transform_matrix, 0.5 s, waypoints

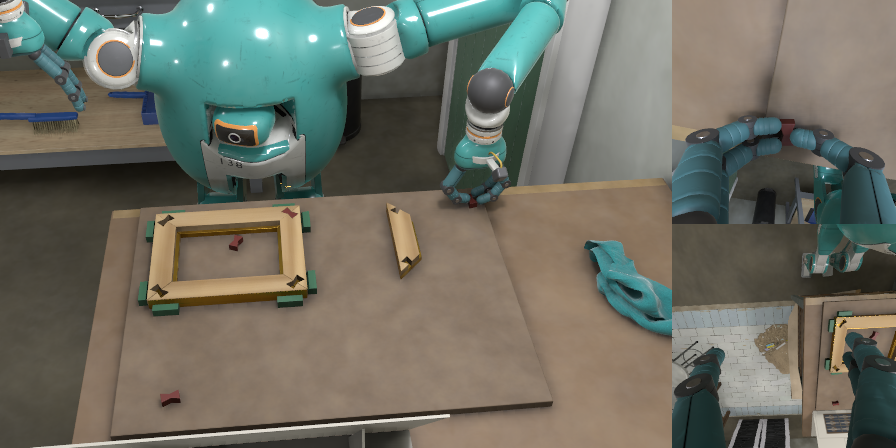R 291 -330 270, 0 0 -100, 0 100 0, 126, tips 0 -75 146, 12 74 147, -12 74 147. L 310 389 22, 0 0 -100, 17 -98 0, 8, tips 0 15 130, 12 -11 131, -12 -9 131. Base. Camera 1339 38 950, -73 7 -68, 10 100 0
right matrix: -1.000 0.000 0.002 0.291 0.000 1.000 0.001 -0.330 -0.002 0.001 -1.000 0.270; gripper: 0.126; thumb: 0.000 -0.075 0.146; index: 0.012 0.074 0.147; middle: -0.012 0.074 0.147
left matrix: 0.985 0.174 -0.003 0.310 0.174 -0.985 -0.001 0.389 -0.003 0.001 -1.000 0.022; gripper: 0.008; thumb: 0.000 0.015 0.130; index: 0.012 -0.011 0.131; middle: -0.012 -0.009 0.131
base: 0.000 0.000 0.000

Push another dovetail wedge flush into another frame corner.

left matrix: 0.985 0.174 -0.003 0.310 0.174 -0.985 -0.001 0.389 -0.003 0.001 -1.000 0.031; gripper: 0.000; thumb: 0.000 0.009 0.125; index: 0.012 -0.007 0.128; middle: -0.012 -0.005 0.128
